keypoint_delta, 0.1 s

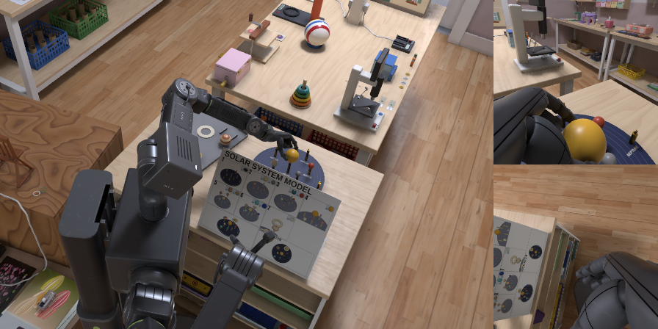R 88 986 613, -27 47 84, 53 80 -28, 81, tips 13 -10 103, 18 89 104, 3 90 105, -11 90 102, -24 88 86. L 295 1322 1261, 50 72 -48, -69 0 -72, 30, tips 12 -11 104, 13 -69 105, 5 -38 53, -9 -36 47, -18 -35 43. Base. Camera 1444, 7 74 67, 100 -10 0

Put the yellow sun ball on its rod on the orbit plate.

Rt500500500i500500500m500500500r500500500l500500500 L500502501509500510489500488t502481497i501518497m500500500r500501501l500500500 B500500500
